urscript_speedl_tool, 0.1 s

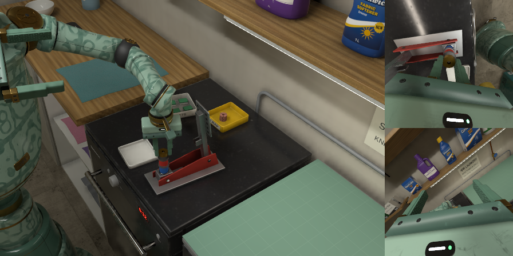R -245 365 635, 92 8 39, 33 37 -87, 110. L -81 841 922, 1 100 2, -99 1 -13, 28. Base. Camera 973, 1 63 78, 100 -1 0

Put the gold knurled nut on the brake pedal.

speedl(in_tool([0.000, 0.000, 0.000, 0.00, 0.00, 0.00]), a=5) # right
rq_move(0) # right
speedl(in_tool([0.000, 0.000, 0.000, 0.00, 0.01, 0.23]), a=5) # left
rq_move(255) # left
set_base([0.000, 0.000, 0.00])
